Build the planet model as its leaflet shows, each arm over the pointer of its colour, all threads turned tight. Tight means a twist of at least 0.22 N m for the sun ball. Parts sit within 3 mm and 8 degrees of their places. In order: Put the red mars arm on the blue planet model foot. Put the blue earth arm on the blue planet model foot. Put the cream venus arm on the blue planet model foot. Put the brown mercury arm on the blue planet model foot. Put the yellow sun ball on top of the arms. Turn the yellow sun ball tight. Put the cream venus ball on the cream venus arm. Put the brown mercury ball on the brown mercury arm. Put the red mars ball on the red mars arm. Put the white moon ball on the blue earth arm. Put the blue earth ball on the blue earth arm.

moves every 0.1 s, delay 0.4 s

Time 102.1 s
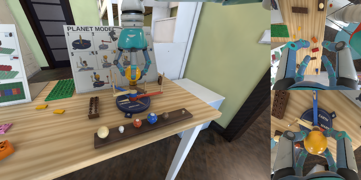C530 R496528327500600499600500497046t500470623i530500622m500529623r470500623e563478298 L447479285500600500591500459042t500527623i527500623m500472623r472500623e377436270 E500531

Rt500511497i485499495m500485495r515499495
Rt500504499i495500499m500495499r505500499
Rt500499500i501500500m500501500r499500500
Rt500498500i502500500m500502500r498500500
Rt500497500i503500500m500503500r497500500
Rt500496500i504500500m500504500r496500500
Rt500495500i505500500m500506500r495500500
R500499499
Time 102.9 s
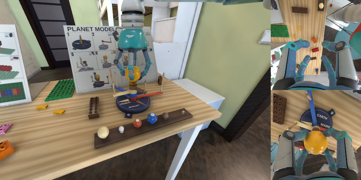C530 R496529327500600499600500492050t500468623i532500623m500532623r468500623e563478298 L447480285500600500591500459042t500527623i527500623m500472623r472500623e377436270 E500531

Rm500503500r497500500
hold
hold
hold
R500499499500498500500
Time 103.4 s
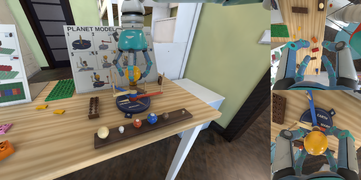C530 R496529327500600499600500492061t500463623i537500623m500538623r463500623e563478298 L447480285500600500591500459042t500527623i527500623m500472623r472500623e377436270 E500531

R500499499500488500500
R500499499500476500500
R500498500500462500500
R500498500500451500500
R500498499501446500500
R500499499501445500500e500495501
R500499499500445500500
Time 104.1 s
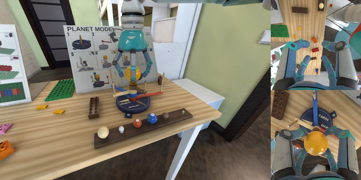C530 R496529327500600499598500518061t500463623i537500623m500538623r462500623e563478298 L447480285500600500591500459042t500527623i527500623m500472623r472500623e377436270 E500531

R500498499500444500500
R500498499500444500500
R500499499500445500500
R500499499500445500500
R500499499500445500500e499495501
